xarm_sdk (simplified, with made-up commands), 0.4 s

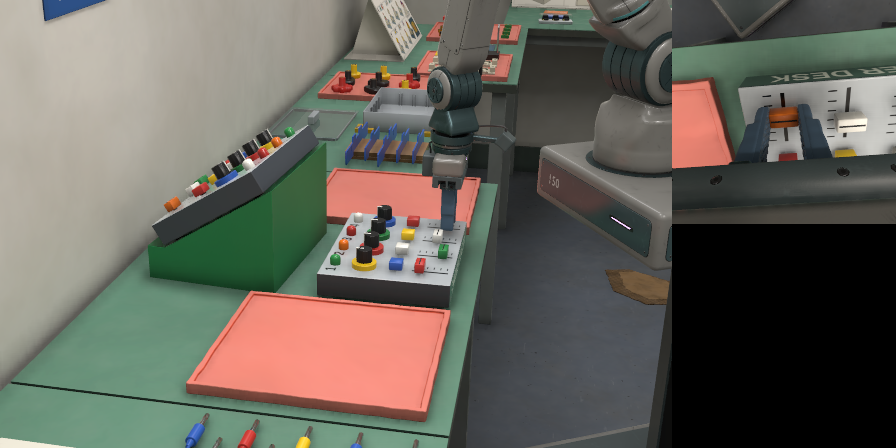R 354 -85 837, 0 -1 -100, 50 87 -1, 25. Base. Camera 978 1272 1420, -28 -89 -37, -95 30 0
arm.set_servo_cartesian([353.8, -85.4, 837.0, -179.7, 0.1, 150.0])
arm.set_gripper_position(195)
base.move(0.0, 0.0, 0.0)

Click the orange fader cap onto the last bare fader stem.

arm.set_servo_cartesian([353.1, -84.9, 841.8, -179.7, -0.3, 150.0])
arm.set_gripper_position(280)
